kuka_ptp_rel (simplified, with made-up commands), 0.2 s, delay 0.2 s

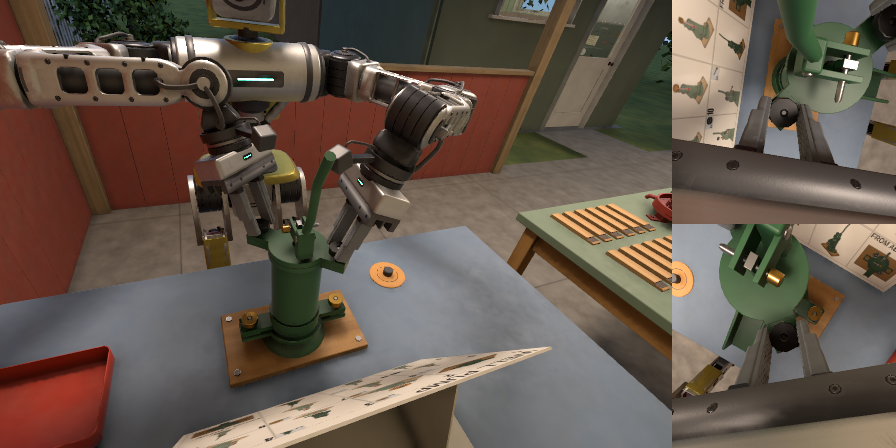R joints 99 38 -90 119 85 -75 41, 418 -58 253, 28 25 -93, 66 -75 0, 27. L joints 89 26 -79 81 101 -84 -38, 505 44 253, -2 -37 -93, -100 5 0, 28. Torso joints 401. Base. Camera 846 -137 570, -73 36 -58, 37 92 11

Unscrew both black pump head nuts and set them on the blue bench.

R: PTP_REL {A1 -3.74, A2 -1.50, A3 3.65, A4 -6.83, A5 7.47, A6 -4.16, A7 -27.97}
R: GRIP(0.0)
L: PTP_REL {A1 1.74, A2 -0.09, A3 -2.42, A4 5.68, A5 -8.30, A6 0.42, A7 28.43}
L: GRIP(0.0)
SET_torso({t1 1.4})
